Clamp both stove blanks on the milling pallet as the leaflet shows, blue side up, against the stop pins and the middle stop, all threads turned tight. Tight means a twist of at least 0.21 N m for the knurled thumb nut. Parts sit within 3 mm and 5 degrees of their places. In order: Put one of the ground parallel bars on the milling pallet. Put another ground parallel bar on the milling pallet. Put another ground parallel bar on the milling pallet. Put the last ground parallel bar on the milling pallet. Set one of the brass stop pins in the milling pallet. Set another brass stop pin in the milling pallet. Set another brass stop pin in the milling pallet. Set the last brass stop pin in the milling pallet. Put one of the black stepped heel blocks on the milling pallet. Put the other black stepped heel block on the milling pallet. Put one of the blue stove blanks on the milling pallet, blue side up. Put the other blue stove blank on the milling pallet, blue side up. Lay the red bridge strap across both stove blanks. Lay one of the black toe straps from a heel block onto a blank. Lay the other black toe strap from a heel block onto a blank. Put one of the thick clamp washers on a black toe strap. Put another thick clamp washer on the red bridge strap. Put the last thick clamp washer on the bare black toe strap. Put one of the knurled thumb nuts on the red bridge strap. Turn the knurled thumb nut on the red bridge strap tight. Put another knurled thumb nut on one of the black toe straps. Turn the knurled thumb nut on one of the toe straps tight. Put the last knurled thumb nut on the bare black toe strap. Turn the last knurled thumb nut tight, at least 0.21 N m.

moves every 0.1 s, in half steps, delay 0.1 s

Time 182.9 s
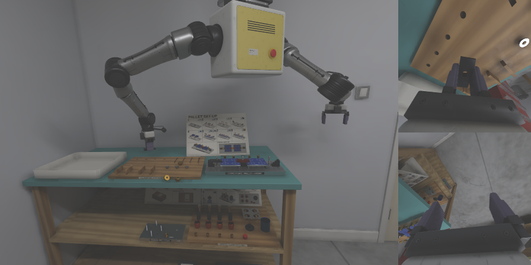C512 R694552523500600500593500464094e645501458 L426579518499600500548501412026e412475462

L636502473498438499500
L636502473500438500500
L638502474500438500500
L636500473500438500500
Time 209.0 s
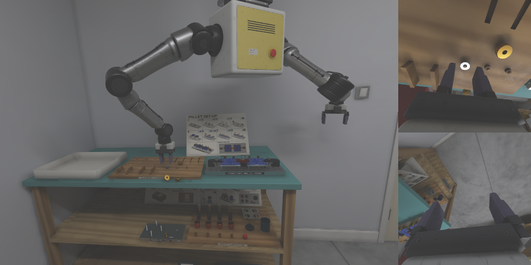C512 R694552523500600500593500464094e645501458 L451591494500600500600500491038e417485449

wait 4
L500512500
L500522500
L500528500
L498524499500500500462
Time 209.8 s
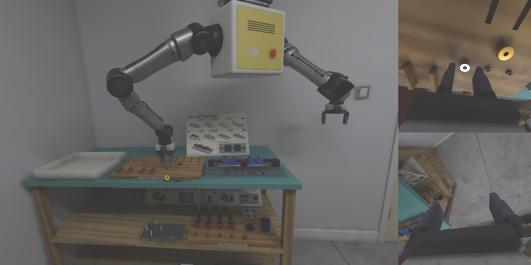C512 R694552523500600500593500464094e645501458 L451594494500600500600500491038e418487450

L499518497
hold
L500502500
hold
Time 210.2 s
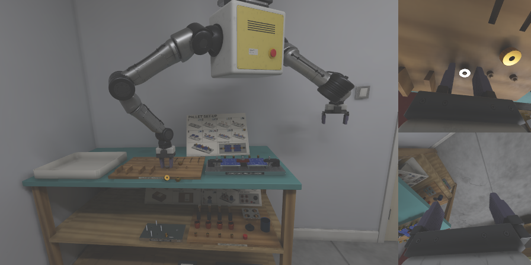C512 R694552523500600500593500464094e645501458 L451597493500600500600500491038e419489451

hold
hold
hold
hold
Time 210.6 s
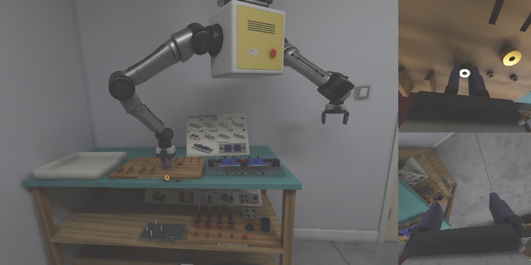C512 R694552523500600500593500464094e645501458 L451597494500600500600500491021e419489451

L500480500
L503458499
L510428499
L526414498
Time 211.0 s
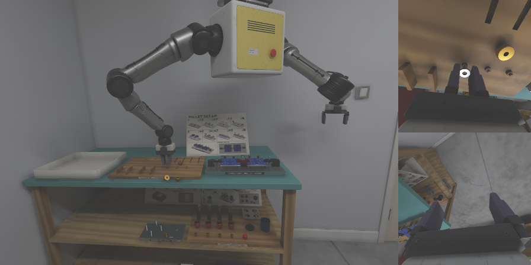C512 R694552523500600500593500464094e645501458 L451592494500600500600500491021e418486450

L565428496
L604456495e508522510
L630484493e523556527
L633496493e534574532
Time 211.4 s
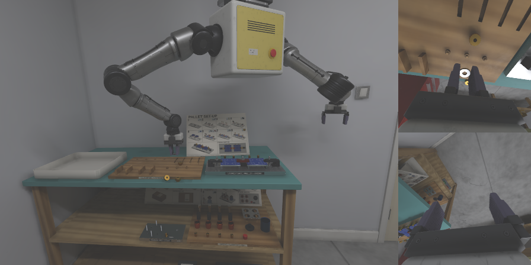C512 R694552523500600500593500464094e645501458 L466579493500600500600500491021e417483447

L634502491500500500500e544584535
L634502494e555590537
L633502493e564590538
L634502491e576590537
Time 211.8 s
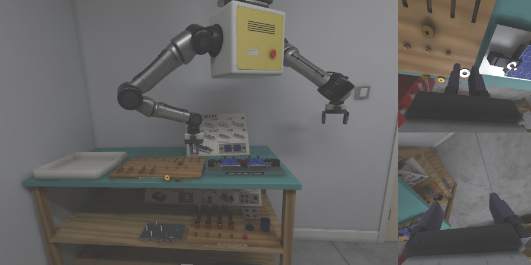C512 R694552523500600500593500464094e645501457 L493579491500600500600500491021e425500454

L634502491e586588536
L633502493e595584535
L633502493e604580531
L633502493e611574529
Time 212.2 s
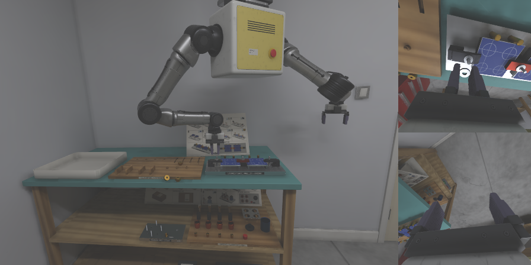C512 R694552523500600500593500464094e645501458 L521579489500600500600500491021e442518461

L633502493e616566525
L633502493e623556522
L633502493e625544519
L634502491500500500500e627536515
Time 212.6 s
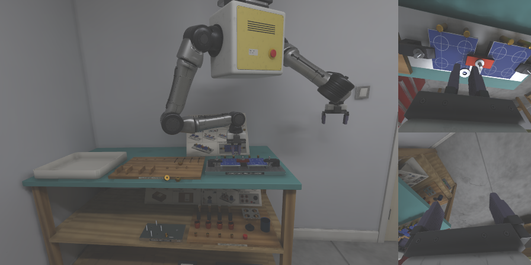C512 R694552523500600500593500464094e645501457 L548580488500600500600500491021e466531466

L631500492e628528514
L628500492e625518512
L621500495e617508509
L607504495e604502507
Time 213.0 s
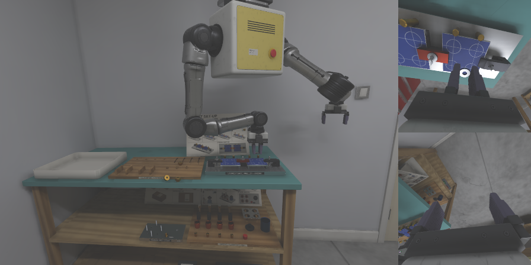C512 R694552523500600500593500464094e645501458 L575580486499600500600501491021e492537469

L571514495
L536524497
L510518499
L500508500
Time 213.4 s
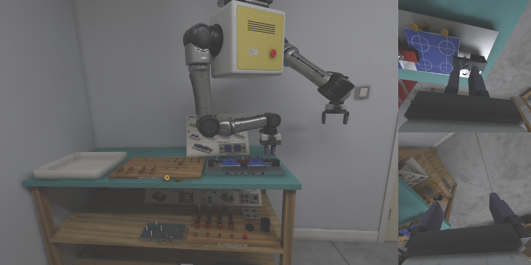C512 R694552523500600500593500464094e645501458 L588584485499600500600501491021e508537470

hold
hold
L500500500
hold
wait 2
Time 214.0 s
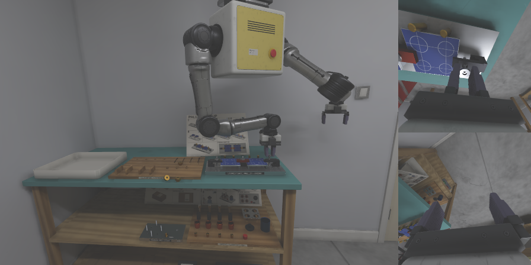C512 R694552523500600500593500464094e645501458 L588584485500600500600500491021e508537470

hold
hold
L499502497
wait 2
L500504500
L500508500
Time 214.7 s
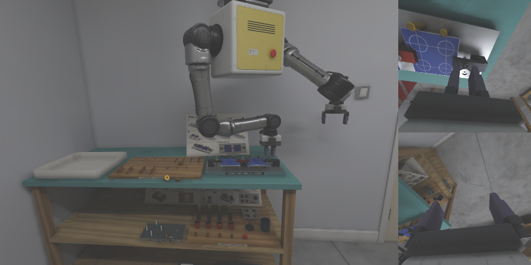C512 R694552523500600500593500464094e645501458 L588584485500600500600500491021e508538469

L500510500
L500510500
L500512500
L500512500
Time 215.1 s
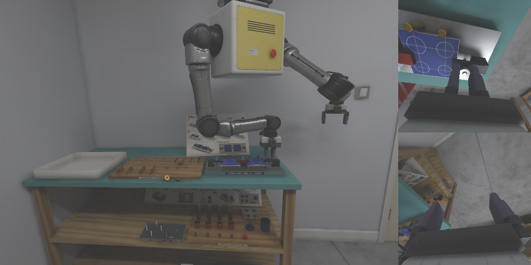C512 R694552523500600500593500464094e645501458 L588586485500600500600500491021e508538469

L500510500
L500510500
L500508500
hold
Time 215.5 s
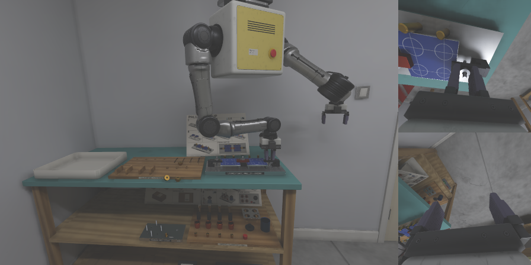C512 R694552523500600500593500464094e645501458 L588589485500600500600500491021e508538469

hold
L500500500500500500510
hold
hold
hold
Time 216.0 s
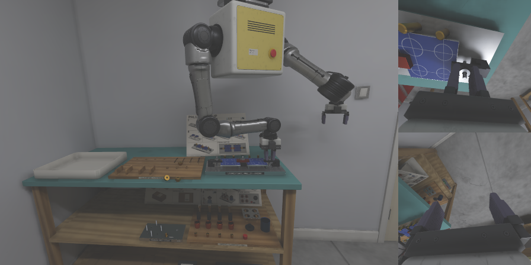C512 R694552523500600500593500464094e645501458 L588589485500600500600500491027e508538469

L500498500
L500482500
L492464502500498500500
L462456506500490500500e463502497
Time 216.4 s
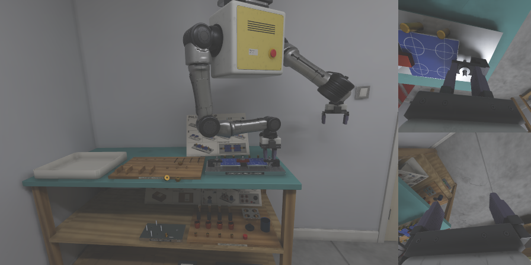C512 R694552523500600500593500464094e645501458 L588586485500600500600500491031e508538469

L426460510500480500513e431502492
L393476515500474500500e404498481
L377492518500470500500e391492472
L368502520500466500500e384486468
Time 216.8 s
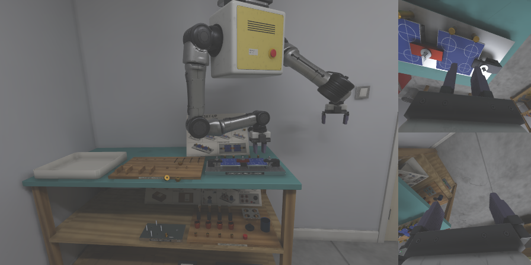C512 R694552523500600500593500464094e645501458 L572580487500600500600500505033e496538467

L367504522500466500500e385478466
L367504522502468501500e389470464
L367502519501468503500e394462465
L368502520499468502500e399456464
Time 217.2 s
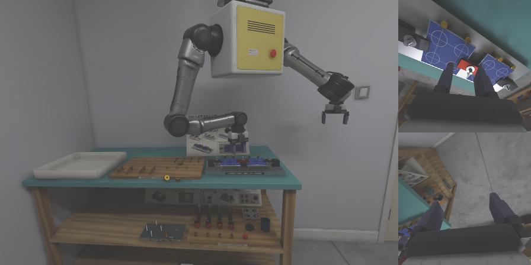C512 R694552523500600500593500464094e645501458 L545580492500600500596500528044e472533460

L368502520500466500500e404450464
L371502519500466500500e408446465
L370502518500468500500e414442466
L370502521500468500500e420438468
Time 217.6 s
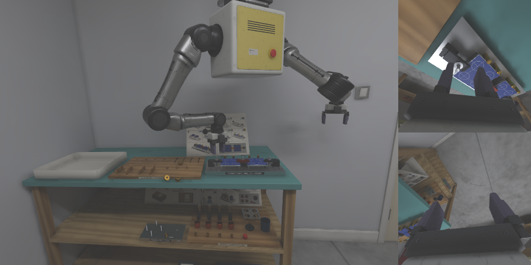C512 R694552523500600500593500464094e645501458 L518580496500600500587500550044e452523453

L368502520500468500500e426436470
L368502520502466501500e434434473
L368502520502468501500
L374504519500468500500
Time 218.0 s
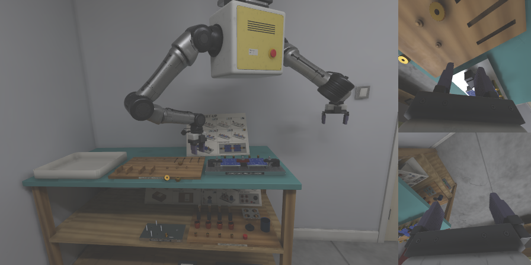C512 R694552523500600500593500464094e645501458 L491581500500600500573500569044e436510447

L384510518500470500500
L412530513500478500500
L444550508500486500500
L476554503
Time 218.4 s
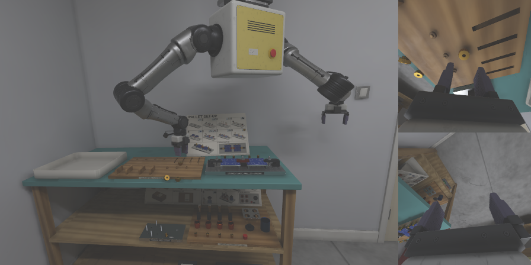C512 R694552523500600500593500464094e645501458 L470585503500600500559500581044e429501443

L492546502
L498526499
hold
hold
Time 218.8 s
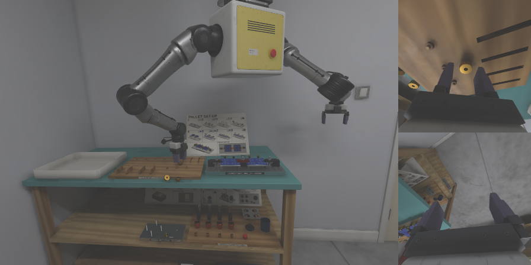C512 R694552523500600500593500464094e645501458 L468593504500600500558500582044e431504444

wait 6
L502512504
L504522505
L505526503
L500524500499500502460
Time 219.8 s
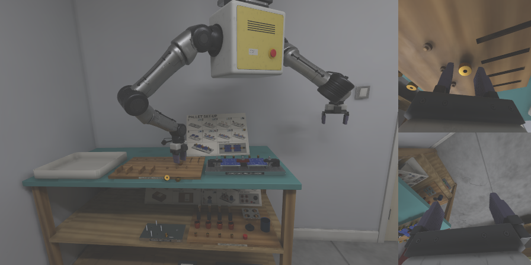C512 R694552523500600500593500464094e645501458 L468595504500600500558500582044e432505445

L500516500499500502460
L500510500500500500460
hold
L500502500500500500465
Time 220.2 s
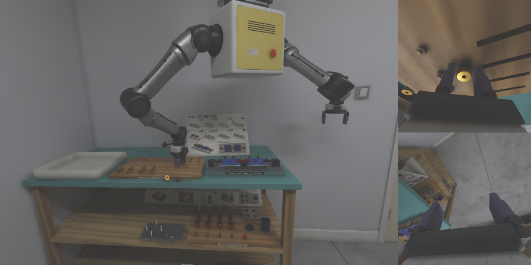C512 R694552523500600500593500464094e645501458 L468598504500600500557500582035e433507446

hold
hold
hold
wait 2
L500478500e487486501
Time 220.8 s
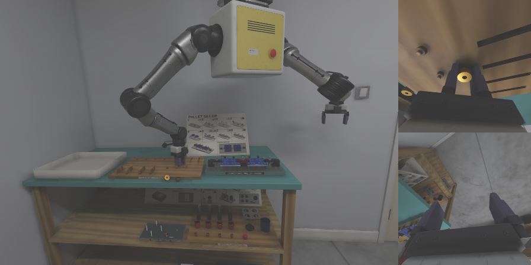C512 R694552523500600500593500464094e645501458 L468599504500600500557500582027e433507446

L503454499
L509422497
L529410493
L568426488
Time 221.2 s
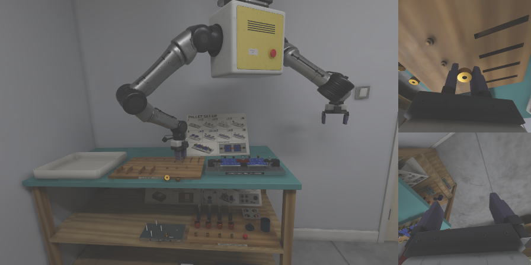C512 R694552523500600500593500464094e645501458 L470587504500600500557500582027e430503445

L607456480
L634482477e549558509
L638494474
L635498478
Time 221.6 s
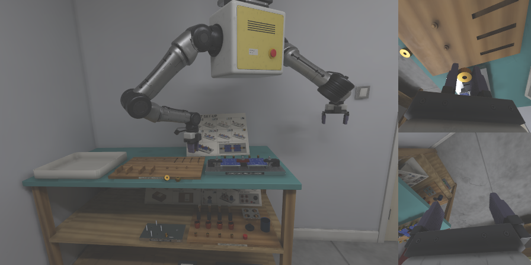C512 R695552523500600500593500464094e645501458 L491579500500600500557500582027e435508444

L638500474
L638500474e591566511
L635500475e596562511
L634498477e601556510
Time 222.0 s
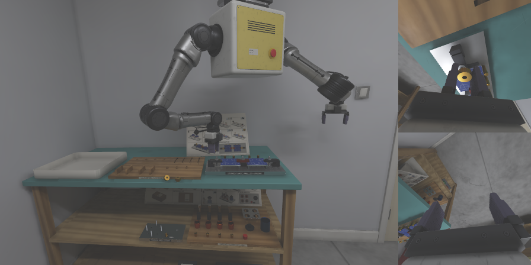C512 R694552523500600500593500464094e645501458 L519579495500600500557500582027e452522446

L635498475e607550509
L627498477501502498500
L612500481
L577512486
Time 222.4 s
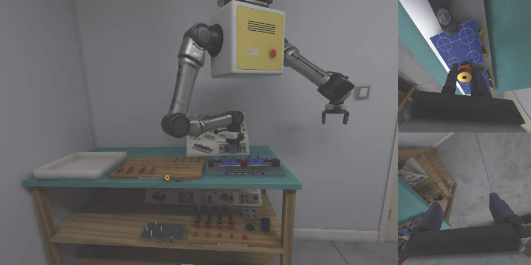C512 R695552523500600500593500464094e645501458 L546579490500600500558500581027e473532448

L541522493
L512520496
hold
hold
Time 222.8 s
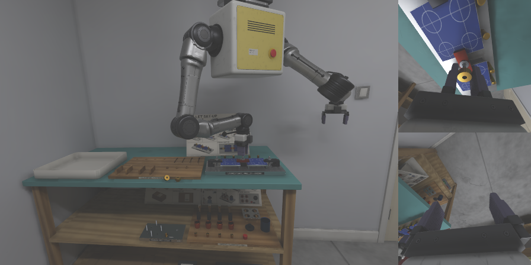C512 R694552523500600500593500464094e645501458 L554582488500600500558500581027e483535448

hold
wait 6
L500502500499498502500
L500506500
L500510500
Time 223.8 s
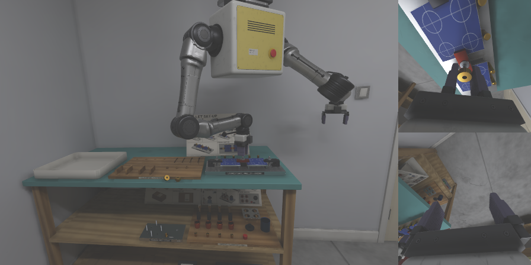C512 R694552523500600500593500464094e645501458 L553582488500600500558500582027e483535447

L500510500
L500510500
L500510500e496500507
L500510500
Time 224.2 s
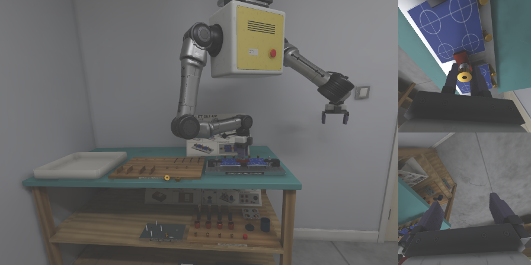C512 R694552523500600500593500464094e645501458 L554585488499600500557500582027e483535447

L500506500
hold
L500500500
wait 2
L500500500501544498500
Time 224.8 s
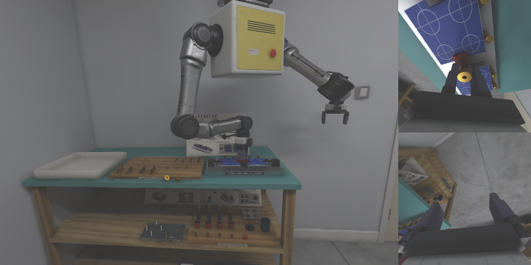C512 R694552523500600500593500464094e645501458 L554586488500600500557500582027e483535448

L501500498501590498500e466502564
L501500498500612500500
L501502498500612500500e467496589
L501502498500612500500
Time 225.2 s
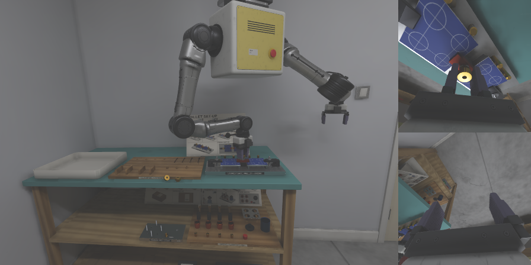C512 R694552523500600500593500464094e645501458 L554586488500600500590500544027e478535459

L501502498500612500500
L501502498498612499500e484486593
L501502498500612500500
L501502498500612500500e495478600
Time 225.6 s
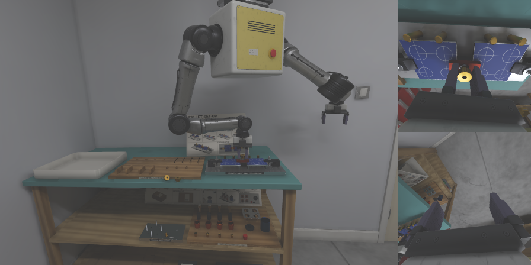C512 R694552523500600500593500464094e645501458 L554586488500600500594500467027e473533477

L501502498500612500500
L501502498500612500500
L500502500500612500500e511474577
L498502499500612500500e507484541
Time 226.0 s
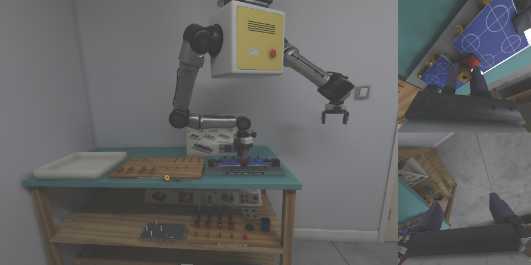C512 R694552523500600500593500464094e645501458 L554586488500600500542500409027e473528496

L498502499500612500500e503494514
L498502499500612500500e500500500
L500502500500604500510e500500500
L500502500500568500509
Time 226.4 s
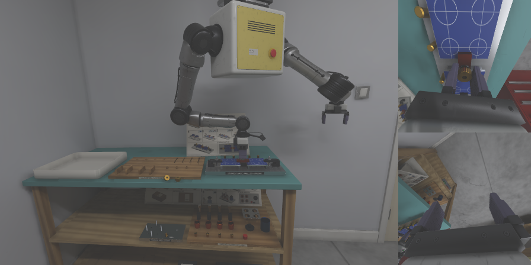C512 R695552523500600500593500464094e645501458 L554586488500600500464500407027e474526502

L500502500500528500500
hold
hold
hold
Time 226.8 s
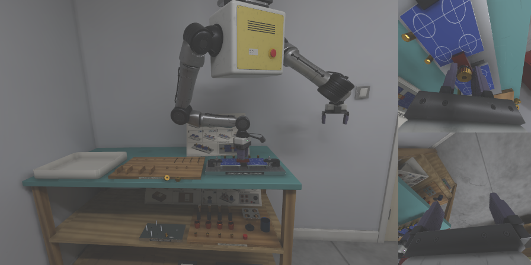C512 R694552523500600500593500464094e645501458 L553586488500600500437500422036e475525504

L502498501500490500500
L500500500500452500500
L501500498500410500500
L499500497500386500500
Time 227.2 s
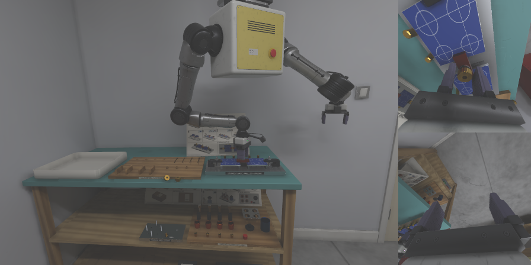C512 R694552523500600500593500464094e645501458 L554586488500600500448500415036e474526500

L500500500500382500500
L499500502500382500500
L500500500502382501500e511520401
L500500500502382501500
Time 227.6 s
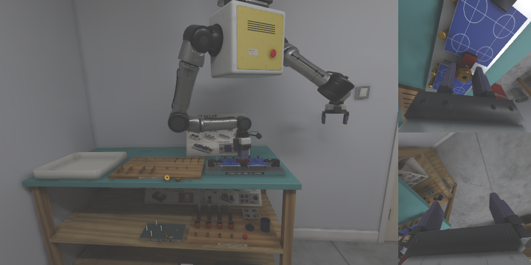C512 R694552523500600500593500464094e645501458 L554586488501600499527499404036e472532479

L502500501500382500500
L500500500500382500500e530506409
L500500500500384500500
L500500500502382501500
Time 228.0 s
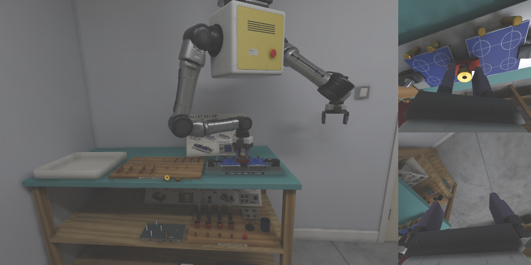C512 R694552522500600500593500464094e645501458 L554586488501600499590499455036e477535459

L501500498500382500500e546496418
L503500499500382500500
L501500503502382501500e554490428
L501500498500384500500
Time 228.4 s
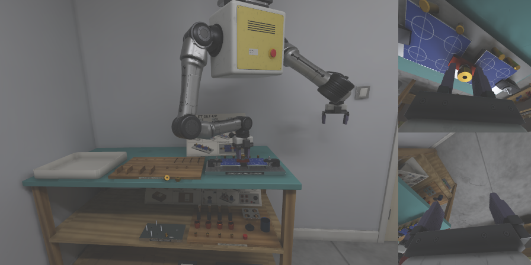C512 R694552523500600500593500464094e645501458 L554586488501600500593500537036e486534442

L500500500500384500500
L502500501500382500500e571478434
L502500501501382503500
L502498501502384501500e577472446
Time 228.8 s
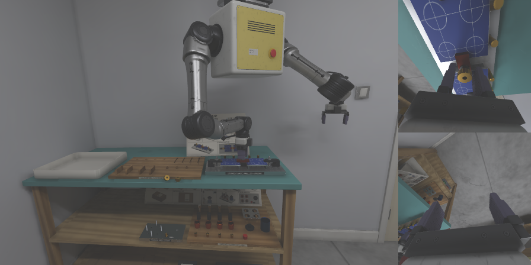C512 R694552523500600500593500464094e645501458 L554586488501600499534500594036e499530428

L501498498500388500464
L500500500500412500500
L500500500500444500500e541482482
L499500502502474501500
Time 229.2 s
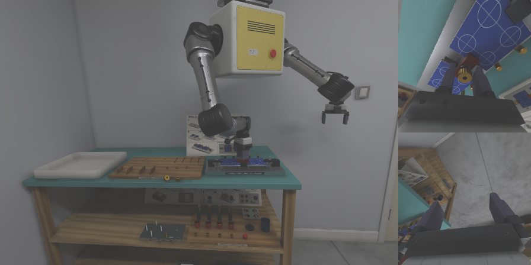C512 R694552522500600500593500464094e645501458 L554586488501600499460501592036e515524418

hold
hold
hold
hold
L502498501500548500500
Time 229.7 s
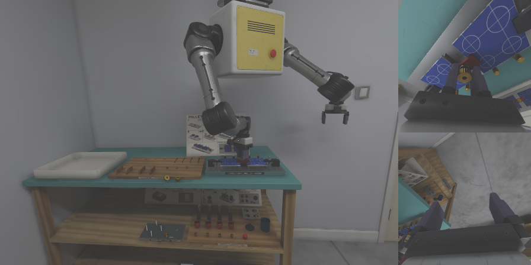C512 R694552523500600500593500464094e645501458 L553586488500600500450500587027e517523417

L503498502500596500500e430532540
L503498502500622500500
L503498502500624500500e415532561
L504498501500624500500
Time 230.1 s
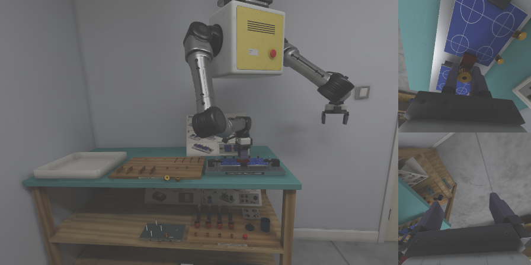C512 R694552523500600500593500464094e645501458 L553586488500600500501500600027e506528423

L504498501500624500500e424524570
L503498499500624500500
L503498499499622497500e436516577
L503498499498622499500
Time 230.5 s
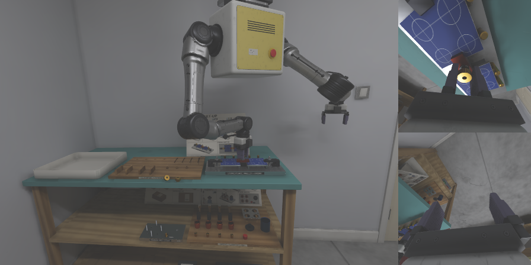C512 R694552523500600500593500464094e645501458 L553586488499600500577500564027e491533437

L503498499500622500500e448508585
L503498499500622500500
L503498499500622500500
L503498499500620500500e464496594
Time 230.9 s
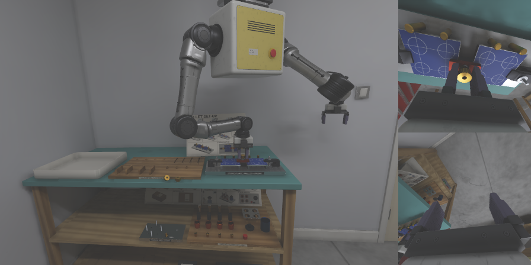C512 R694552523500600500593500464094e645501458 L554586488500600500598500482027e480535454

L501498498498622499500
L501498498498622499500
L501498498500622500500e484484600
L500498500500620500500
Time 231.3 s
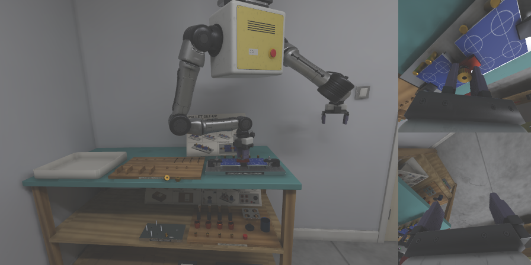C512 R694552523500600500593500464094e645501458 L554586488500600500550500413027e474533473

L500498500500620500500
L500498500500622500500e505470607
L500498500500622500500
L500498500500622500500e517470586
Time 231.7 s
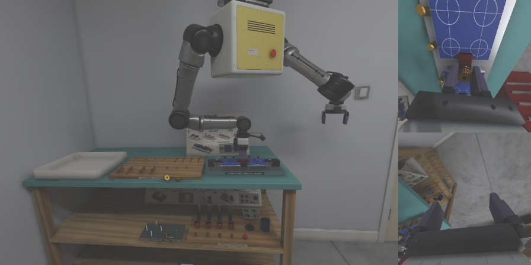C512 R694552523500600500593500464094e645501458 L554586488500600500467500406027e473529494

L500498500500622500500e510482546
L500498500500622500500e505494518
L502498501500612500510e503496507
L502498501500572500509
